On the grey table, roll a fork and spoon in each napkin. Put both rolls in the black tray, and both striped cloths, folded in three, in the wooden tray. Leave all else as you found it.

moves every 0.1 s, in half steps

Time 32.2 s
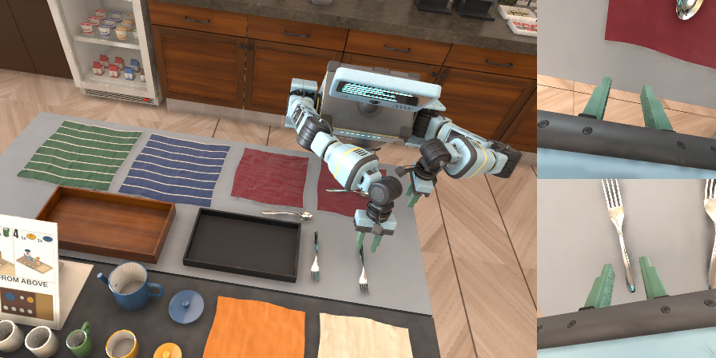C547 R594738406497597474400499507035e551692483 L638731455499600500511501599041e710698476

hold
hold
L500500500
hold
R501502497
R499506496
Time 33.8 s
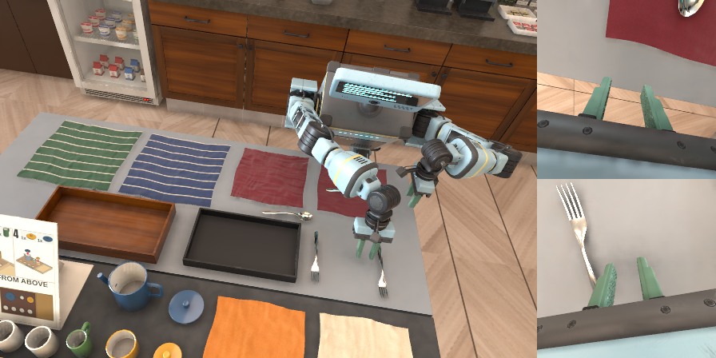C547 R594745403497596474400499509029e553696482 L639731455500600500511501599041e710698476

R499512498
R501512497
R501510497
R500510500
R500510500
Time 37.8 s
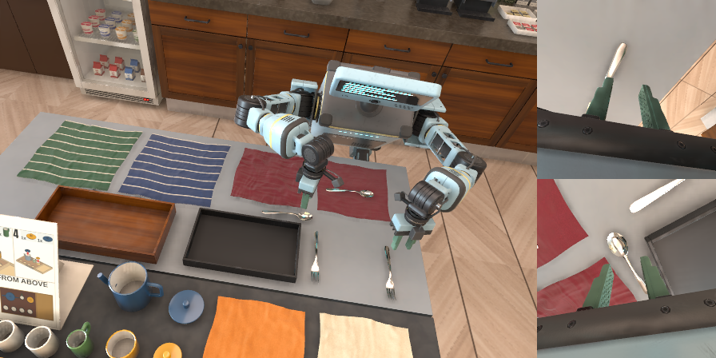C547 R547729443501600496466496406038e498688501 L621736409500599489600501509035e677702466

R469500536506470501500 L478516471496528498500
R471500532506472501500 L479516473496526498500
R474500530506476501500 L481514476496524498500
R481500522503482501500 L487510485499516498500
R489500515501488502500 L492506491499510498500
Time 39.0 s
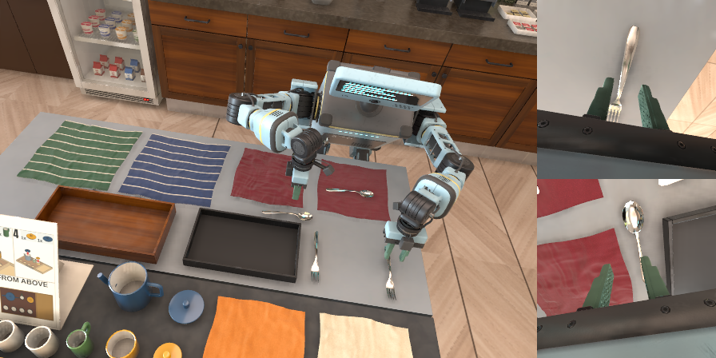C547 R540729451500600500489500401038e490690507 L616741403499599486599499487035e667704465

L494510495
L494510495498502501497
L497510495
L498508497
L498510497501500502500
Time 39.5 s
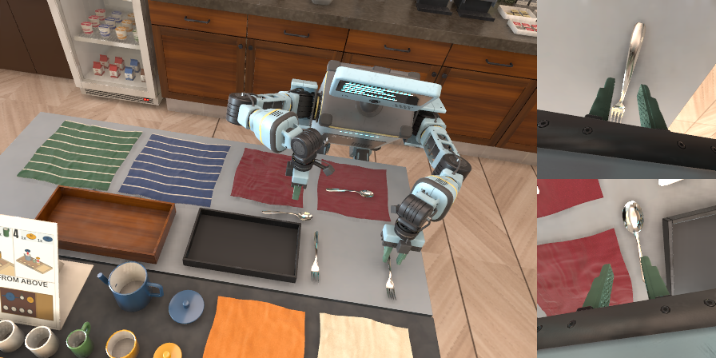C547 R540729451500600500489500401038e490690507 L614743402499599486599499486032e666705465

L498510497
L498510497
L499510498
L500512500
L500512500
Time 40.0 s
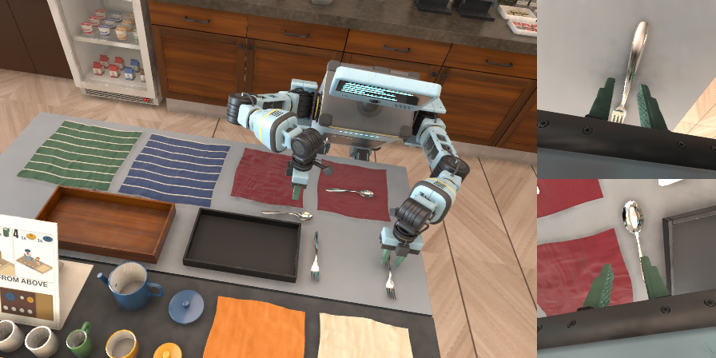C547 R540729451500600500489500401038e490690507 L614746401498599486599500486032e665707465

L499512498
L500510500
L500510500
L500510500
hold
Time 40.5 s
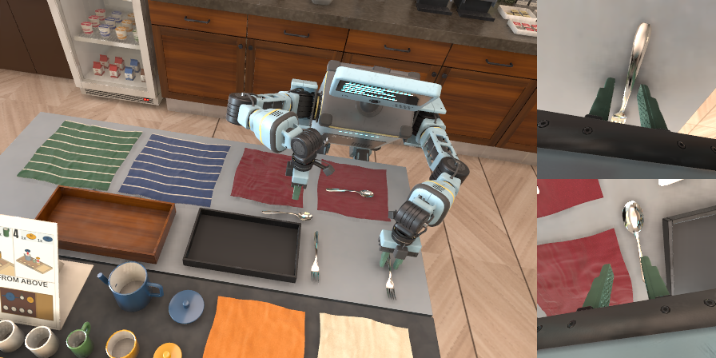C547 R540729451500600500489500401038e490690507 L614749401498599486599500486032e666709465

L500502500
hold
hold
L502500499500500500494
L502500499499498498500
L500500500499498498494
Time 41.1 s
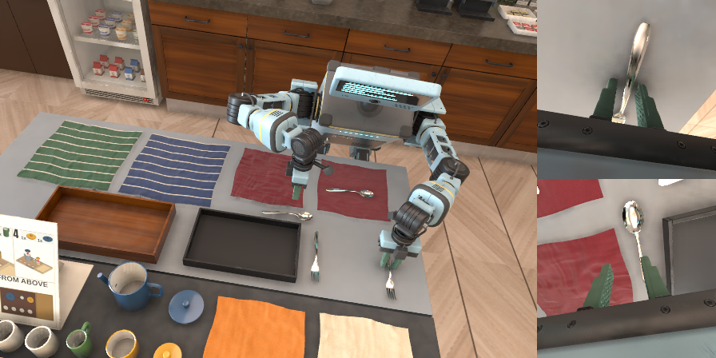C547 R540729451500600500489500401038e490690507 L614749401498599486599500487026e666709465

hold
L500500500500500500494
hold
L500500500500500500495
hold
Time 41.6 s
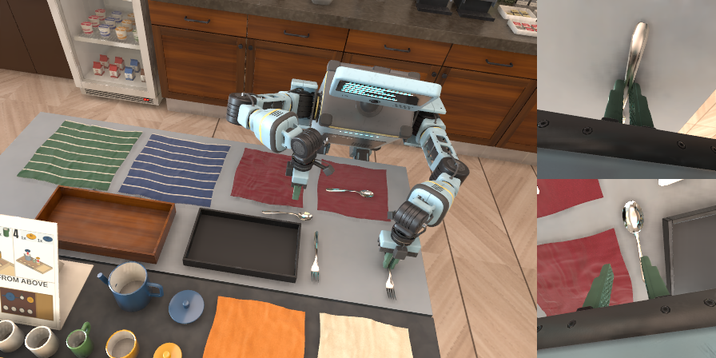C547 R540729451500600500489500401038e490690507 L614749401499599486599499487010e666709465

L500500500500500500497
hold
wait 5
L500490500
L499478503
L498462508501498502500e499474503
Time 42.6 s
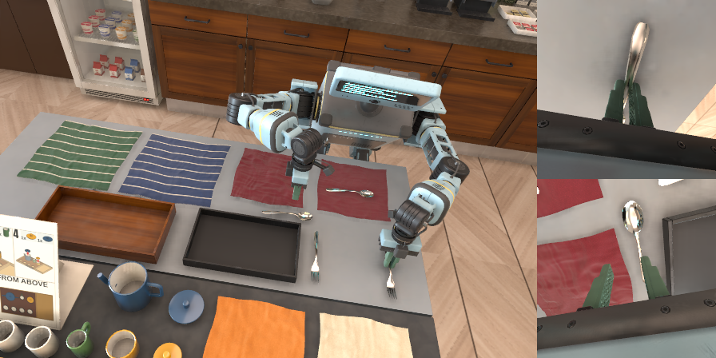C547 R540729451500600500489500401038e490690507 L614747401499599486599499487009e666708465

L497454514501496502500
L497460521500486500500
L495474528500476500500
L493482536502472499500
L491484543502470499500
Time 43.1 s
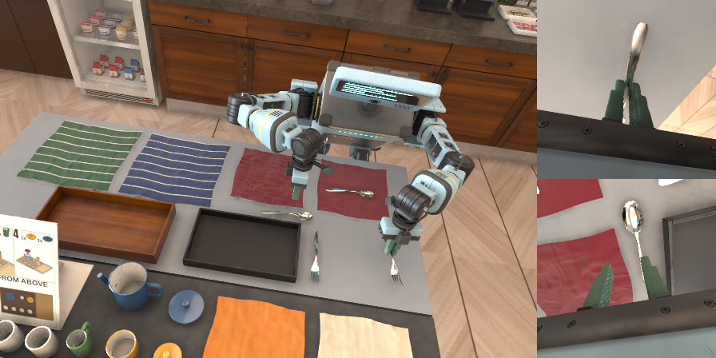C547 R540729451500600500489500401038e490690507 L613738408500599486600500503009e668702466

L487486552500468500500
L488488557500466500500e521490503
L486490561503466501500e514486503
L485492563503466501500
L485492563500468500500
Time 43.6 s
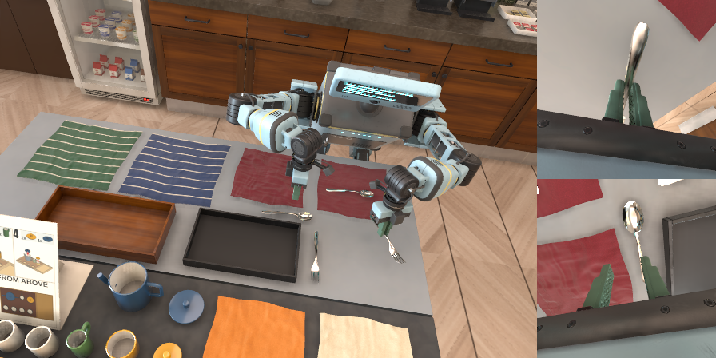C547 R540729451500600500489500401038e490690507 L609735424504599488594500534009e672700466

L484492565500468500500
L482494563503466501500e497486502
L483498560503466501500e499472506
L483500557502468499500e496474508
L483498557502468499500e493486505
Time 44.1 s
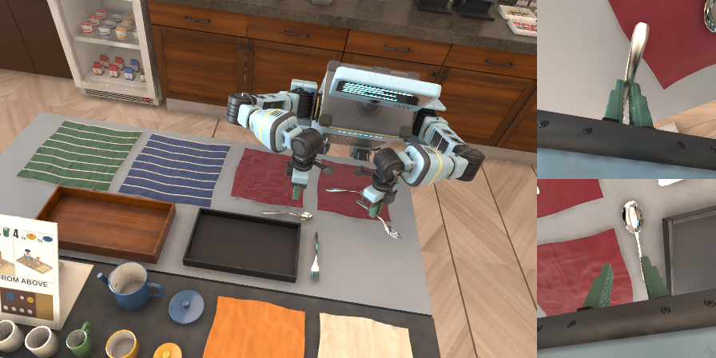C547 R540729451500600500489500401038e490690507 L604734441508599490579500561009e673695467

L481500557501466502500e489490502
L480502555501466502500
L478502556500468500500
L478504556500468500500
L478504556500466500500
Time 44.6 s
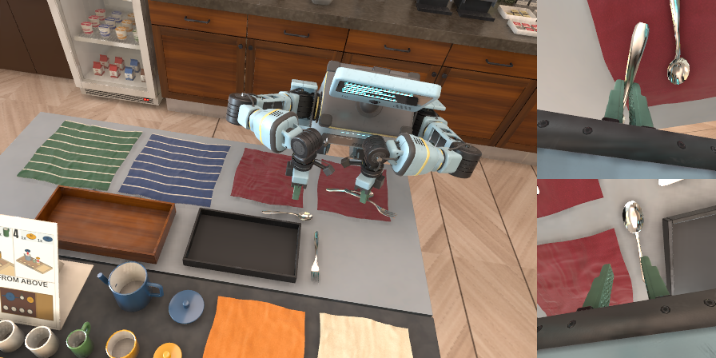C547 R540729451500600500489500401038e490690507 L599735456510599493556500583009e669693468

L480506555502466499500
L480508552503468501500
L479510548501468502500e482488505
L483512543500466500500e482488505
L485514539500468500500
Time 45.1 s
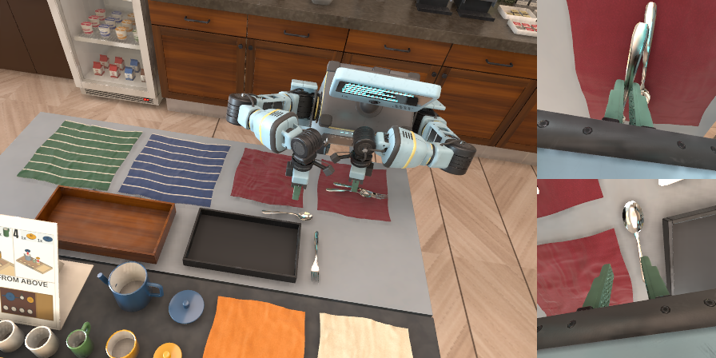C547 R540729451500600500489500401038e490690507 L593737470511599497527500596009e664691469

L488520532500474500500
L494526523500482500500
L496526515500490500500
L498522508500494500500
L498512504
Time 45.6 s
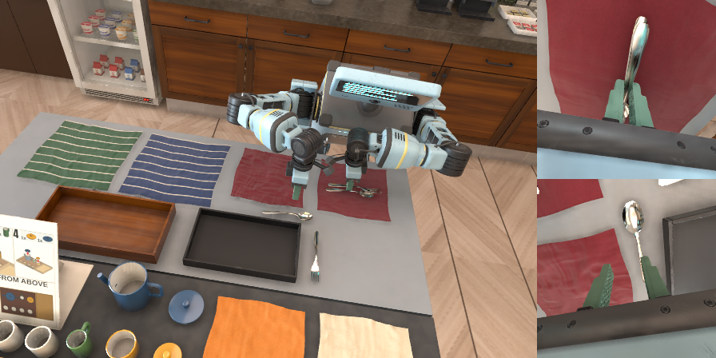C547 R540729451500600500489500401038e490690507 L592744476511599499511500599009e662693468

L500504500
L500500500
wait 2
L500502500
L500506500
L500508500
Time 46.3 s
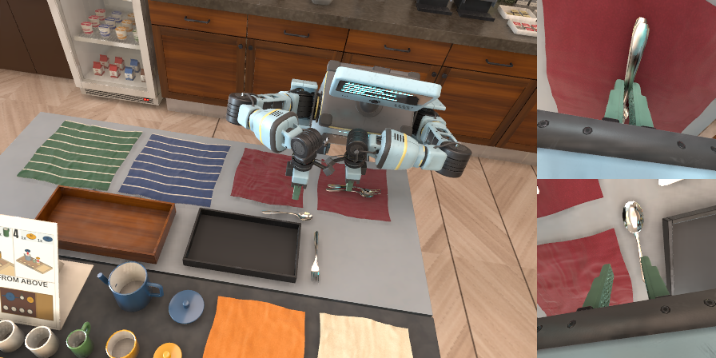C547 R540729451500600500489500401038e490690507 L591745476511599499511500599009e662694468

L500508500
L498508501
L498506501
L500504500
hold
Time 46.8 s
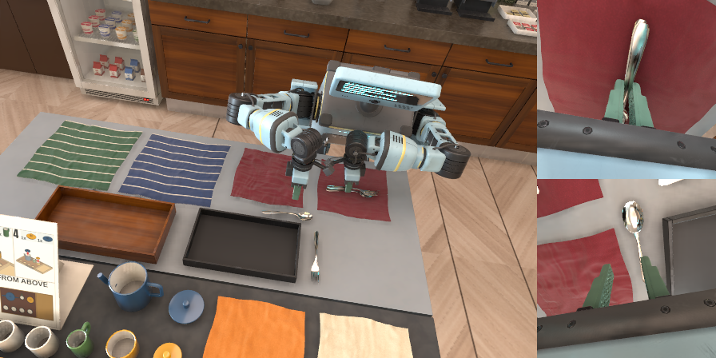C547 R540729451500600500489500401038e490690507 L591747476511599499511500599009e662695468

hold
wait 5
L500500500500500500506
hold
hold
hold
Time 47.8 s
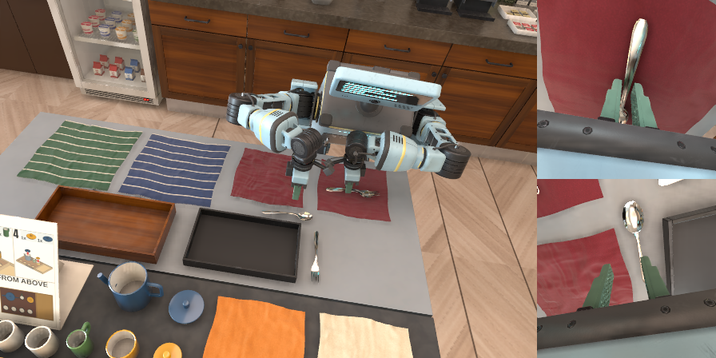C547 R540729451500600500489500401038e490690507 L591747476511599499511500599015e662695468

L500500500500500500507
hold
hold
hold
L500488500500500500508
R503500501 L502466499501500502500
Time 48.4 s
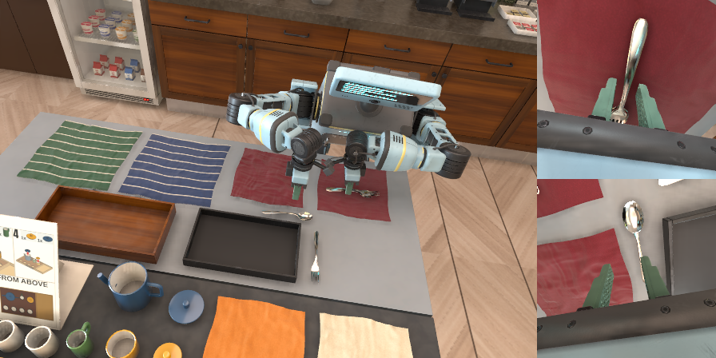C547 R540729451500600500489500401038e490690507 L591746476511599499511500599030e662694468

R506500501 L504454495501500504506e512476507
R508500502 L507454493501500504500e513472508
R516502501 L514464485501500504500e524486503
R525502505 L524478474501500504500e530498499
R534506508 L533488463501500504503
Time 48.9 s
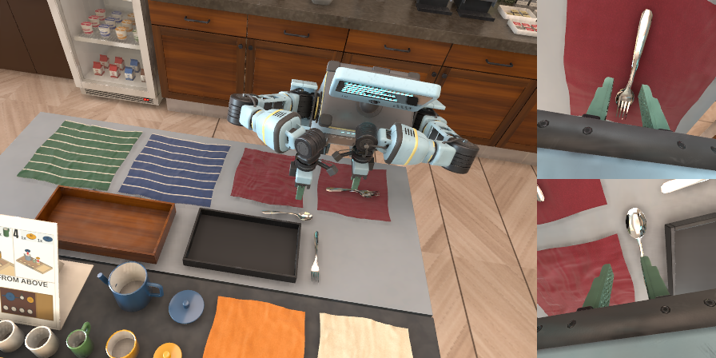C547 R544729451500600500489500401038e491690506 L595735473507600499511500599036e667690469

R542508512 L539492454501500504500
R546510514e517492489 L542496455501500504500
R545510513e518492488 L541498457
R546512510e518494488 L539502461499500503500
R546516510 L535508466499500503500
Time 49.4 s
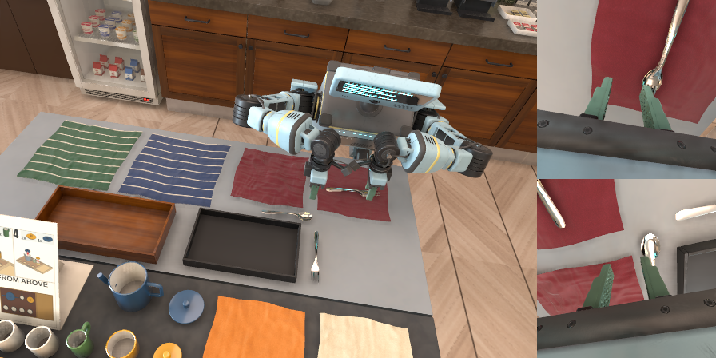C547 R556732455500600500489500401038e496688503 L606734461503600500511500599039e680693468

R546518510 L535512469499500503500
R547522509 L533514470499500503500
R544524508 L531518474
R542524508 L527520476501500502500
R536520507 L524518481
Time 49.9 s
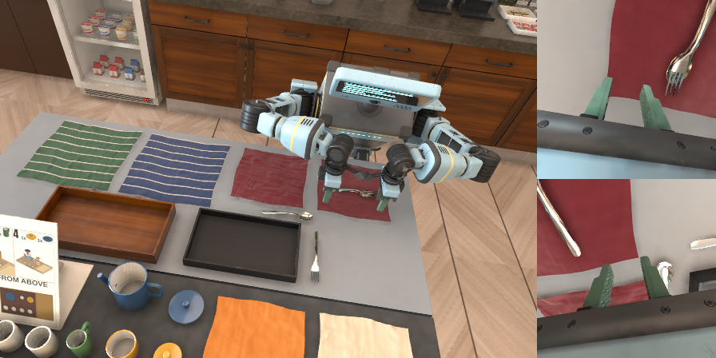C547 R568738457500600500489500401038e503689497 L614738453501600500512500599039e688698468

R525514505 L515512487
R513508501 L508506494498500501500e509496503
hold
L500500500
R500500500
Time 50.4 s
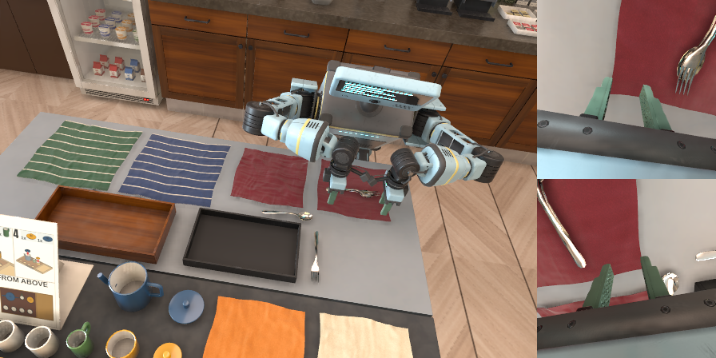C547 R572740458500600500489500401038e505689496 L617740451500600500511500599039e691698469

hold
L500500500
R499500496 L501500497 B498500500
R499500491 L502500492 B496499500
R500500490 L499500488 B494499500
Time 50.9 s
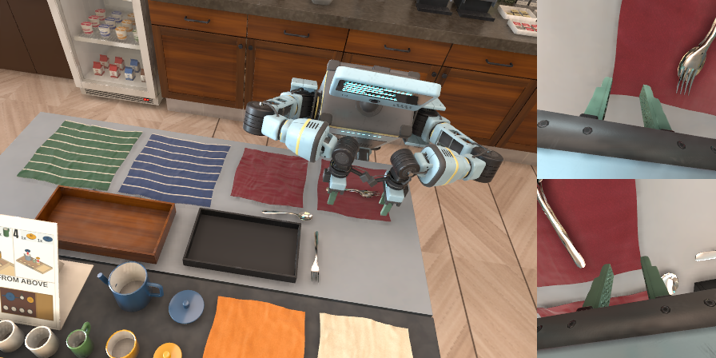C547 R572740458500600500489500401038e505689496 L617740451500600500511500599039e691698470

R500500486 L499500484 B492499500
R501500480 L502500482 B490499501
R501498480 L503500479 B489498501
R501500477 L500500476 B488498500
R499500474 L499500474500500500500 B487498500
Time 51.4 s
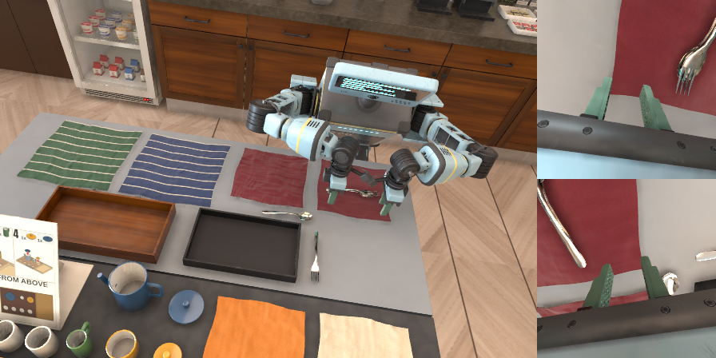C547 R572740458500600500489500401038e507690500 L617740451500600500511500599039e689699475

R500500471 L501500473 B485498501
R500500471 L500500471 B485498501
R501500473 L500500471 B485498500
R501500470e517496493 L500500468 B485497500
R500500468 L500500468 B484497501
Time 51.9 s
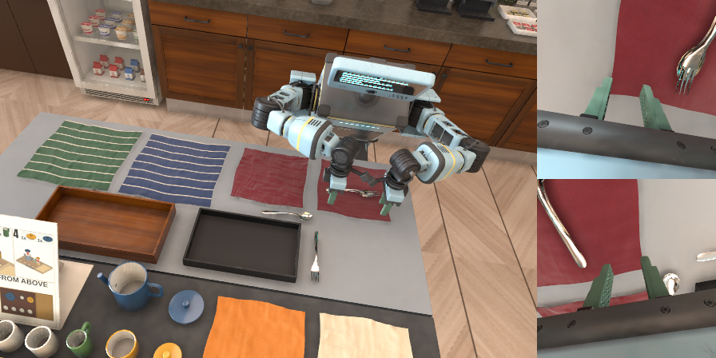C547 R572740458500600500489500401038e511691506 L617740452500600500511500599039e686700482

R500498471499500498500 L500500471 B485498501
R499500474 L501500473 B486498500
R500500476500500500500 L500500476 B487498500
R501500477 L500500478 B488498501
R501500480 L501500480 B490499501
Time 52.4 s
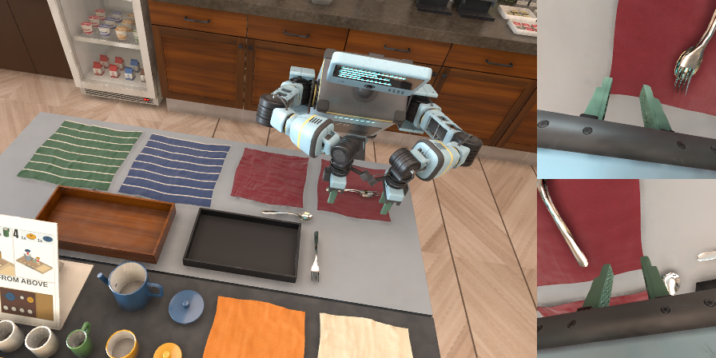C547 R572740459500600500489500401038e516692511 L617740452500600500511500599039e683700490

R500502483 L500502483 B491499500
R501502487 L500502486 B493499500
R499500491 L500500490e496494501 B495499500
hold
R501500497
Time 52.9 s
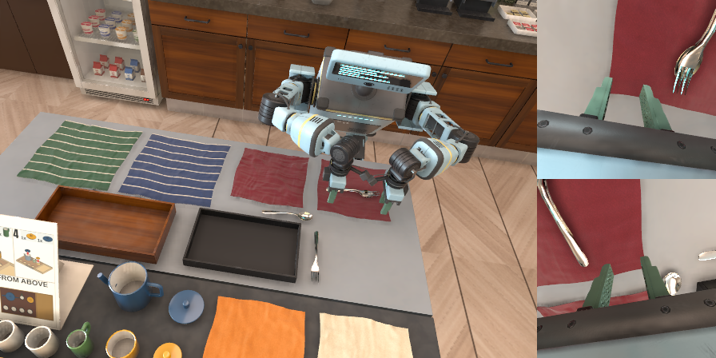C547 R572740459500600500489500401038e517692513 L617740453500600500511500599039e681700493

L499500498
hold
hold
hold
hold
R500504500 L500504500
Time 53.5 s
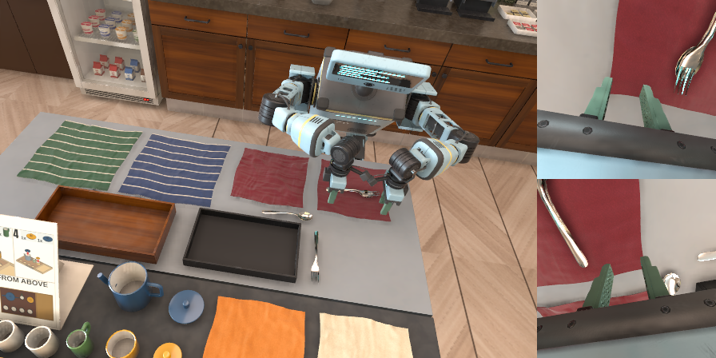C547 R572740459500600500489500401038e518692513 L617740452500600500511500599039e681700493

R500508500 L500508500
R499514498 L500514500
R499520498 L501518497
R499524498 L501522497
R499526498500500500497 L500524500500500500497
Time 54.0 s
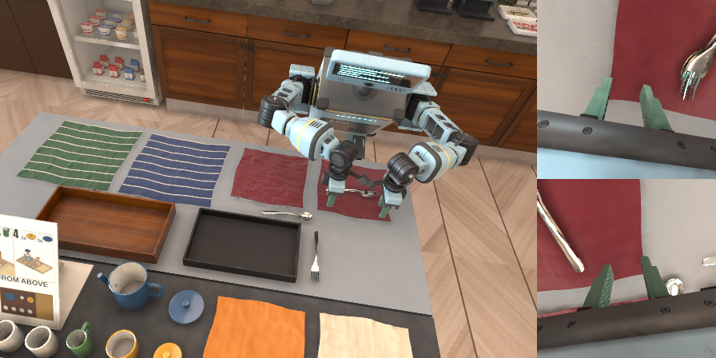C547 R572745458500600500489500401038e517694513 L617745452500600500511500599039e681702493

R501526497500502500497 L500524500
R501522497 L501520497
R500516500 L501514497
R500510500 L500510500
hold
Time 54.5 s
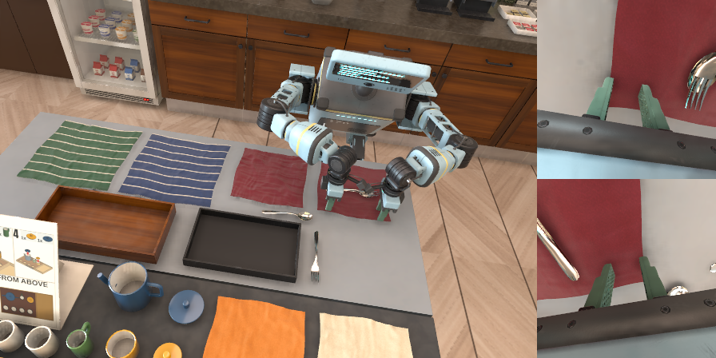C547 R572750458500600500488500401035e517697512 L617749452500600500511500599036e682705492

R500502500
hold
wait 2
R500502500 L500502500
R499504498498498501500 L499506498
R499504498 L499508498
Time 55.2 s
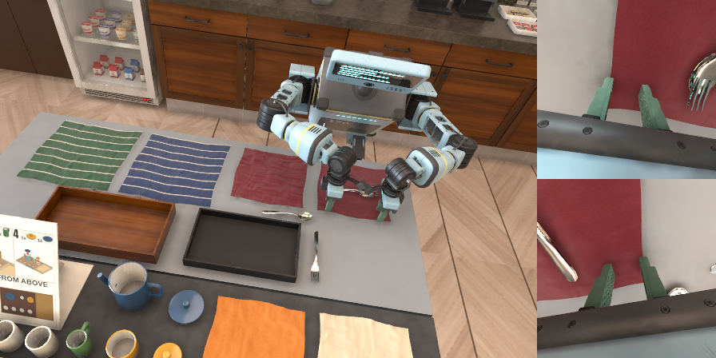C547 R572750458500600499489499401035e517697512 L617750451500600500511500599036e682705492

R500504500500500500500 L500506500501502502500
R500506500 L500508500
R500506500
R500506500
R502506499500500500495 L501508502502500499494
